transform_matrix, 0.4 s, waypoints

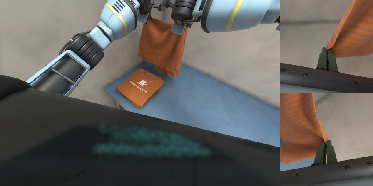R 666 -50 1248, 85 -13 -51, 47 -25 84, 5. L 770 139 1250, 87 -3 -49, -47 25 -85, 2. Base. Head 14 54. Camera 82 17 1431, 56 14 -81, 25 -97 0
right matrix: 0.239 0.474 0.847 0.666 0.959 -0.250 -0.130 -0.050 0.151 0.844 -0.515 1.248; gripper: 0.005
left matrix: -0.142 -0.469 0.872 0.770 -0.969 0.246 -0.026 0.139 -0.203 -0.848 -0.489 1.250; gripper: 0.002
base: 0.000 0.000 0.000
head: 0.250 0.951

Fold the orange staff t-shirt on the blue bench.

right matrix: 0.239 0.475 0.847 0.667 0.960 -0.249 -0.130 -0.049 0.149 0.844 -0.516 1.247; gripper: 0.007
left matrix: -0.142 -0.470 0.871 0.772 -0.969 0.245 -0.025 0.140 -0.201 -0.848 -0.490 1.249; gripper: 0.001
head: 0.249 0.948
